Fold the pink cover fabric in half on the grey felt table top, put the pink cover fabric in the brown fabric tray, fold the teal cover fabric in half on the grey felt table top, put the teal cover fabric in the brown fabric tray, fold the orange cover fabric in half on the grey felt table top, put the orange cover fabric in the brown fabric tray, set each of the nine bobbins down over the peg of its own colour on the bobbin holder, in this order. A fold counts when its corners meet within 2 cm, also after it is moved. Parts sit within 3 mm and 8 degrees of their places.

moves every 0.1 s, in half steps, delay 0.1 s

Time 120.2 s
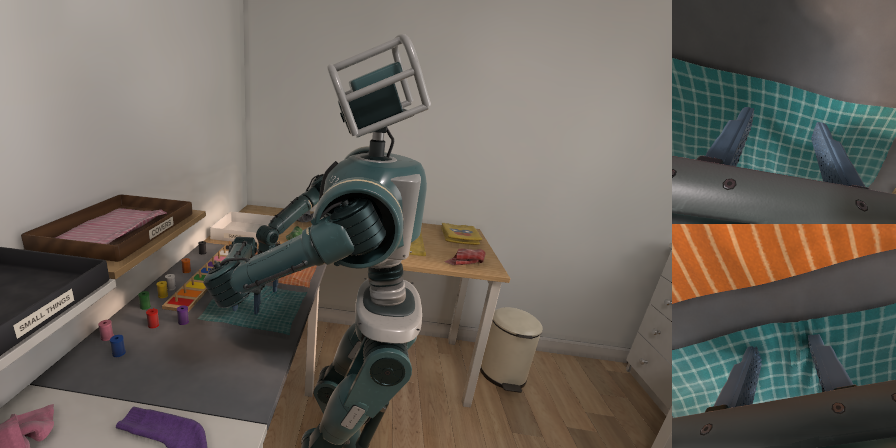C521 R453684556501600500599499483045e498595604 L442674506500600500401500517060e452607433

hold
R497504501501500503495 L500502500
hold
R499504502
R499504502499500502493
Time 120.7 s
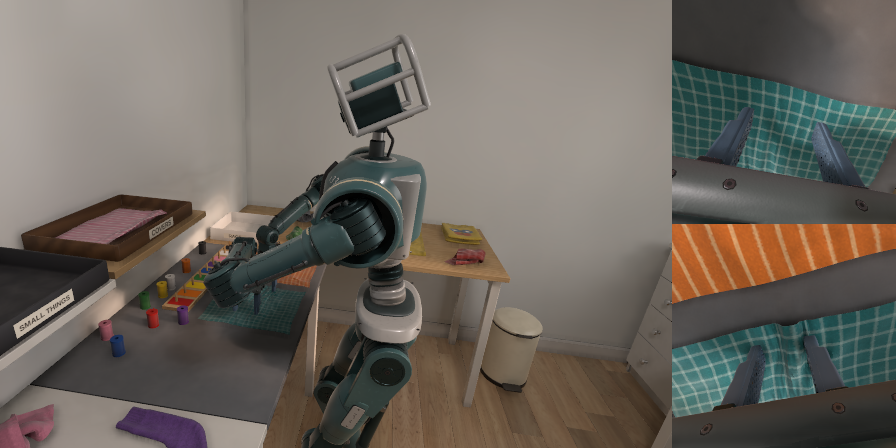C521 R453684556501600500599499483040e498595604 L442674506500600500401500517060e452607433

hold
R496504503
R496504503499500502494
hold
hold
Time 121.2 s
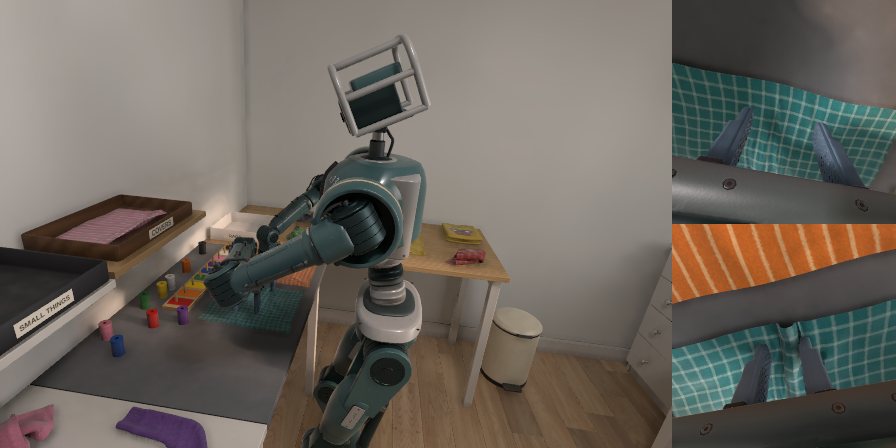C521 R453684556501600500599499483028e498595604 L442674506500600500401500517060e452607433

R496504503502500501494
hold
hold
R498502504499500502494
hold
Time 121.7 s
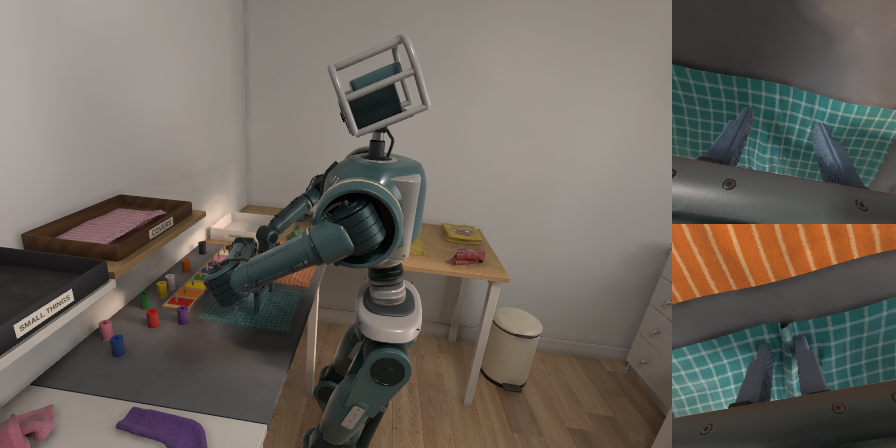C521 R453684556501600500599499483018e498595604 L442674506500600500401500517060e452607433

hold
hold
R499502502502500501494
hold
hold
hold
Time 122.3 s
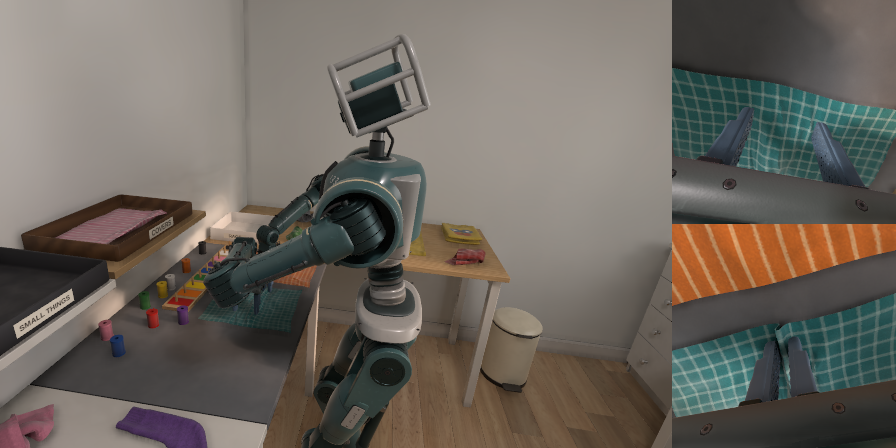C521 R453684556501600500599500483011e498595604 L442674506500600500401500517060e452607433

R499502502499500502496
hold
R498502504500500500504
hold
R499502502500500500495
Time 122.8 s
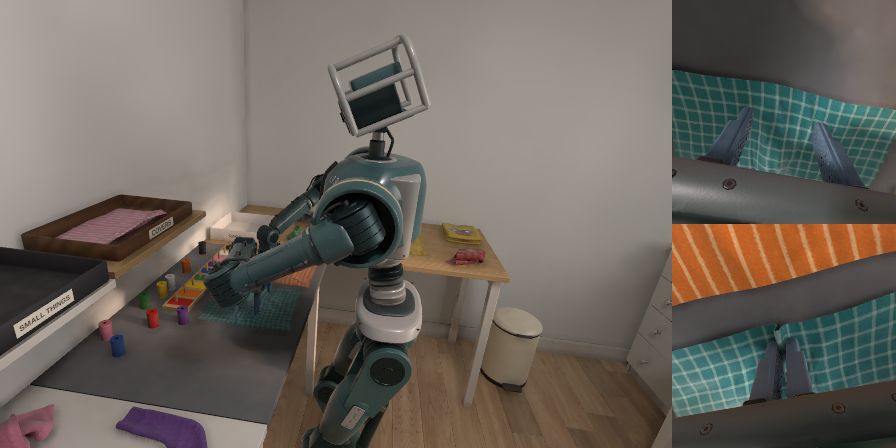C521 R453684556500600500599500483007e499595604 L442674506500600500401500517060e452607433

R499502502
hold
hold
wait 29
R499496502 L496510503
R499490502 L494520504
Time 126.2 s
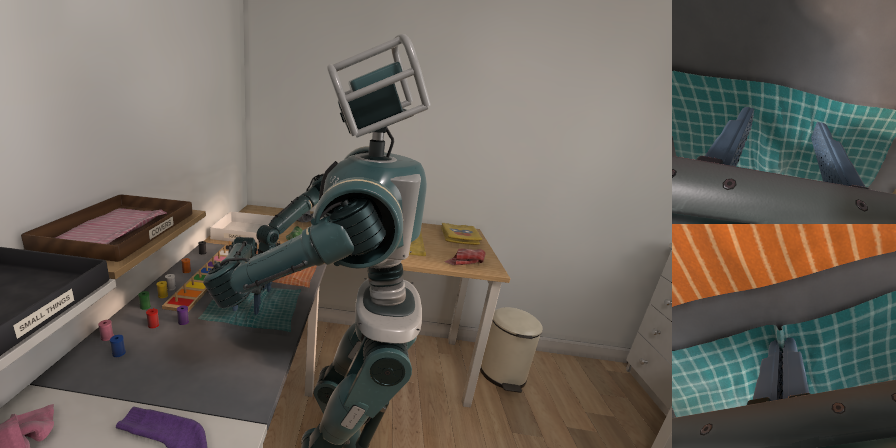C521 R453684556501600500599499483002e499595604 L442674506500600500401500517060e452607433

R500486500 L494526504
R498486499 L495526502
R498490499 L499522502
R500494500 L500518500
L500516500
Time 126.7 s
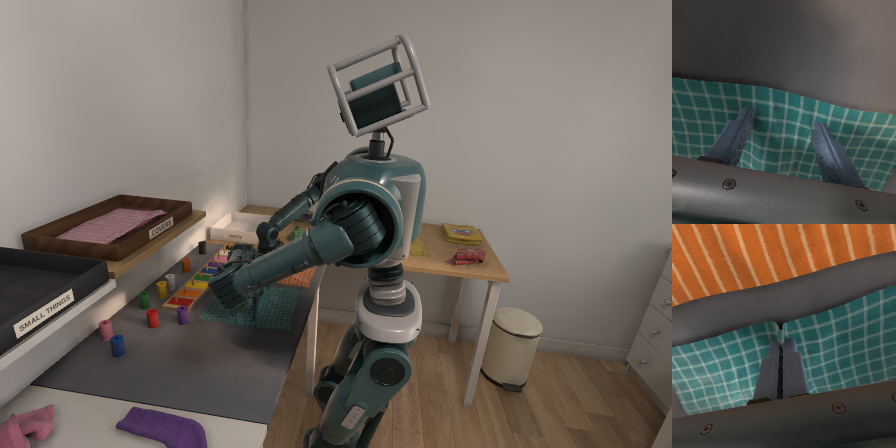C521 R453681556500600500599500483002e499594605 L441681507500600500401500517060e453609435

R500498500 L500514500
R500498500 L500514500
R500498500 L500514500
hold
hold
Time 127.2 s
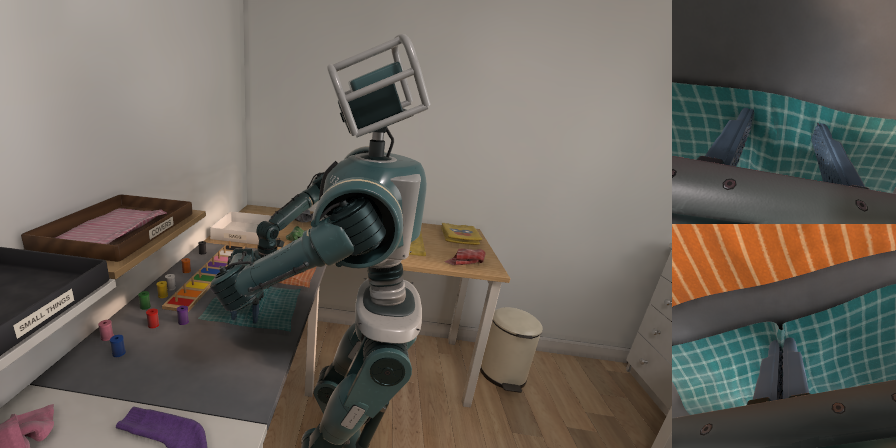C521 R453681556500600500599500483002e499594605 L441684507500600500401500517060e454611436

hold
L500506500500500500492
hold
L500504500
hold
L501504498501500498494
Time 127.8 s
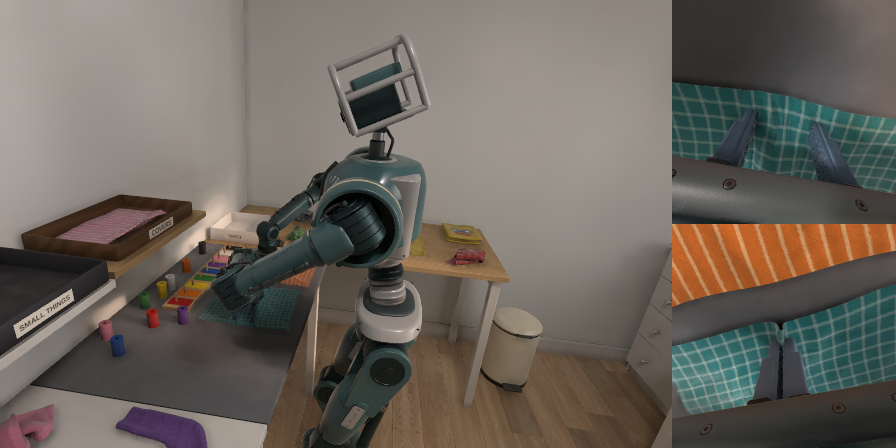C521 R453681556500600500599500483002e499594605 L441684507500600499401500517052e454611436

hold
L501504498500500500500
hold
L501504498500500500494
hold
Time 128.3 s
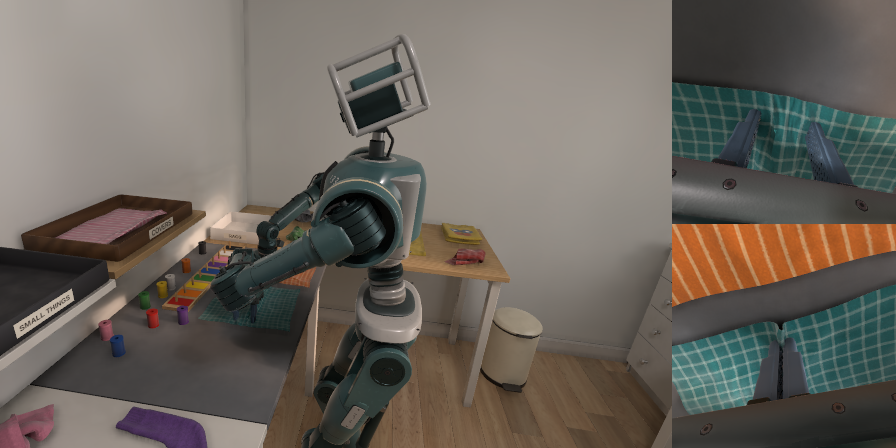C521 R453681556500600500599500483002e499594605 L441684507500600500401500517043e454611436

L499504497
hold
L499504497500500500494
hold
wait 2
L499504497500500500493
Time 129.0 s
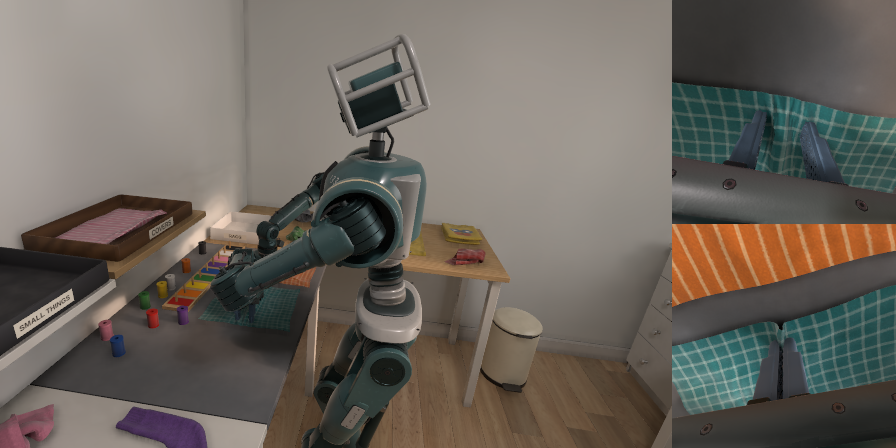C521 R453681556500600500599500483002e499594605 L441684507500600500402500517035e454611435

hold
hold
hold
L499504497500500500494
hold
L499504497
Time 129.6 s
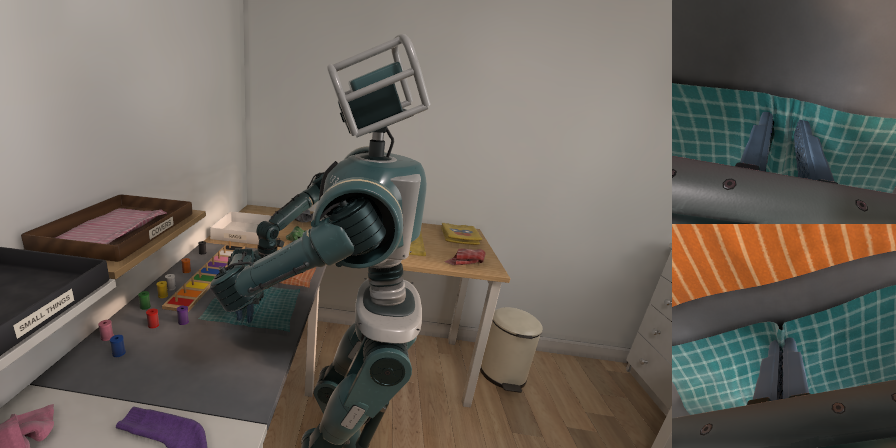C521 R453681556500600500599500483002e499594605 L441684507500600500402500518023e454611435

hold
L499504497498500499493
hold
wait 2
L499504497500498500494
hold
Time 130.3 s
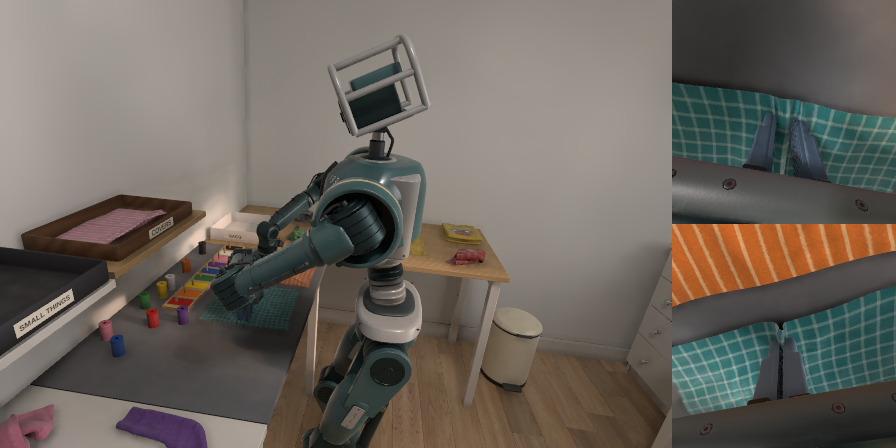C521 R453681556500600500599500483002e499594605 L441684507500600500402500518017e454611436

L502504496500500500500
hold
L499504497500500500497
L500504496498500499497
hold
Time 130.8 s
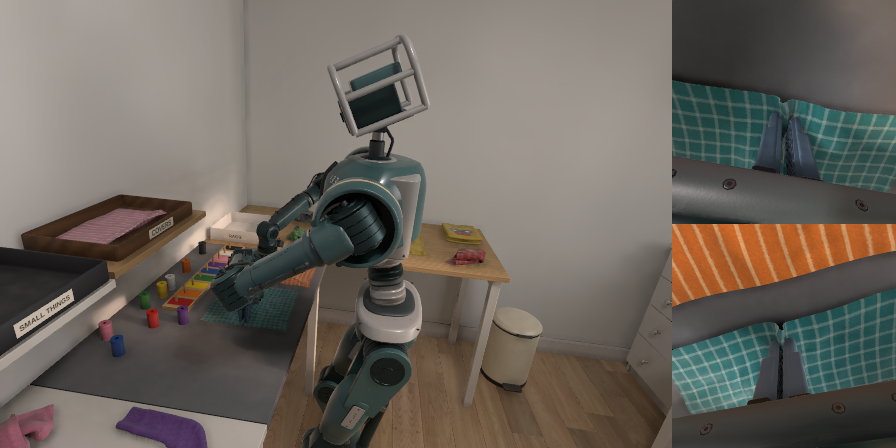C521 R453681556500600500599500483002e499594605 L441684507500600500402500517006e454611435

L499504497
L499504497500500500495
hold
hold
hold
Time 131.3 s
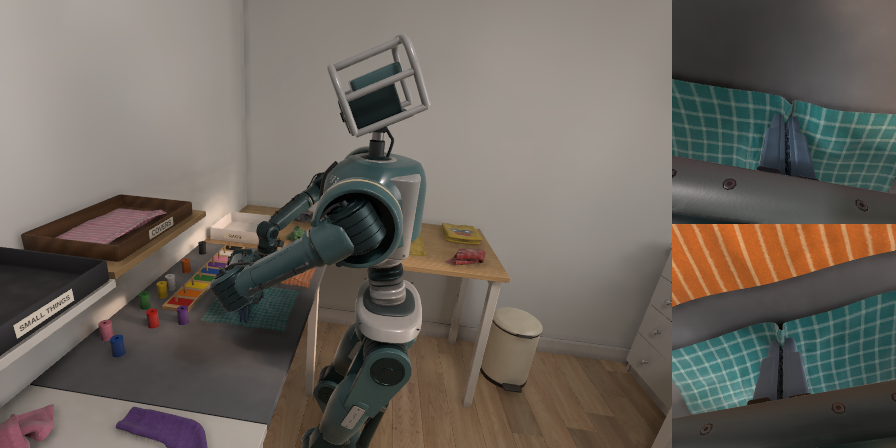C521 R453681556500600500599500483002e499594605 L441684507500600500402500518002e454611435

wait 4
R500492500 L500490496
R500484500 L500476496
R497474501 L499460497
R497466501 L500450500
R496458500501500503500 L498446499499498502500
R494456499500498504500 L496446498500498504500e482474491
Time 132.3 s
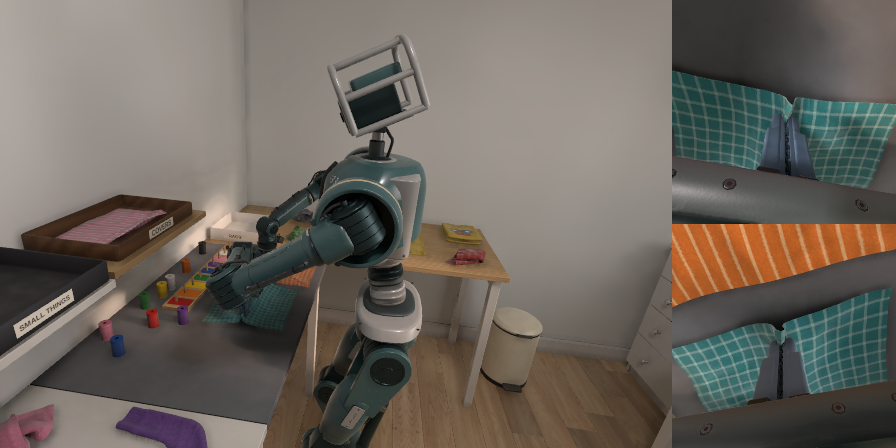C521 R452676556500600500599500483002e500592606 L441676506500600500402500518002e452608433

R492454498501496507500e502476510 L495448497501496507500
R488450497502496510500 L493448497502496510500
R486448498503496512500 L491450496503496512500
R485448499503494517500 L488450497501494516500
R480448500502496519500 L487450498500496518500
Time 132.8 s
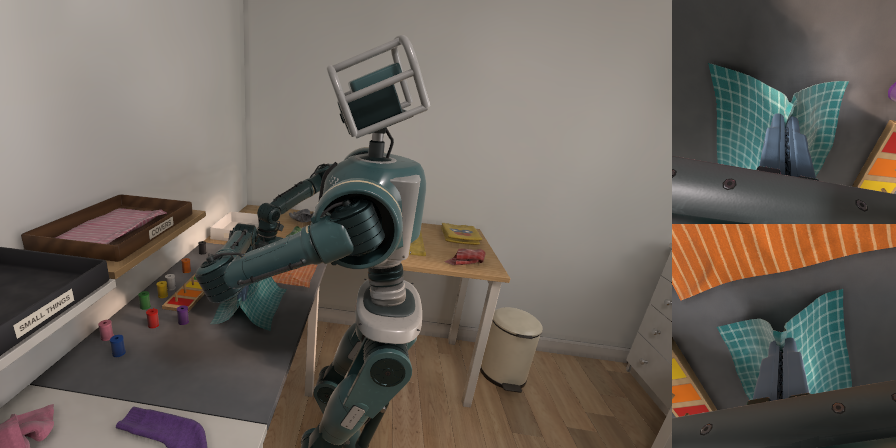C521 R450662556492600501599508486002e501586609 L439662506492600502401492514002e448602430

R476448500502498519500 L484450497502498519500
R470452499502500519500 L476454495502498519500
R464456501503500521500 L468458498503500521500
R457462502503500521500 L462462500502500523500
R454468503503500521500 L457468502502500523500
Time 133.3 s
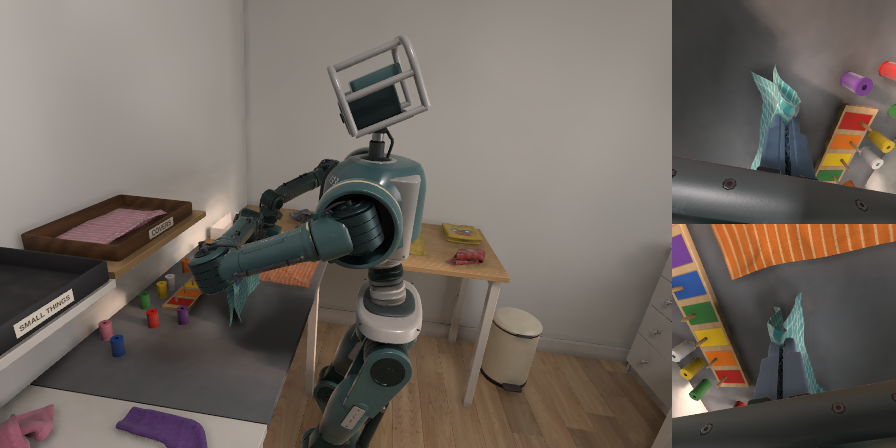C521 R442649556474596503596526488002e503582611 L434649505474597504404474512002e446596428

R448476502502500523500 L452478504502500523500
R447486504502500523500 L449488505502500523500
R458494504502500519500 L458496504501500516500
R471500504501500512500 L472500502502500510500
R491512500502500505500 L493510501
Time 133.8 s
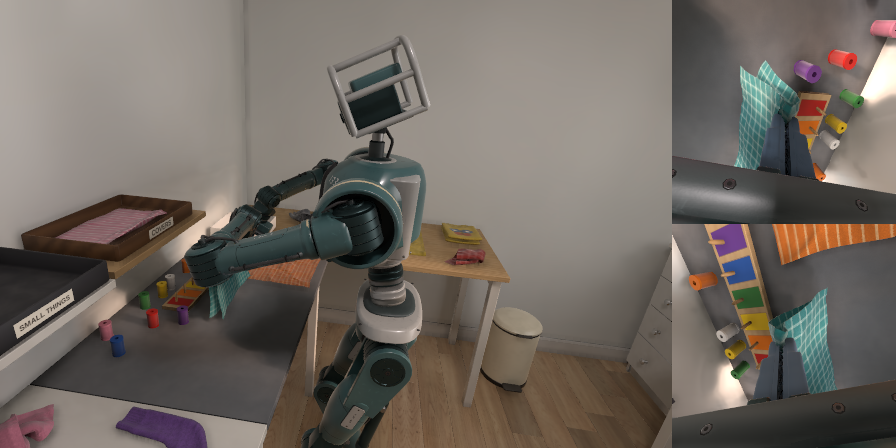C521 R429644556456590505589545489002e501582610 L422643506456590505411455511002e444592428

R507522499 L507522499501500503500
R519528498 L519528498
R525530499 L526530497e504510500
R528530498 L529528496
R530526497498500499500 L530526497
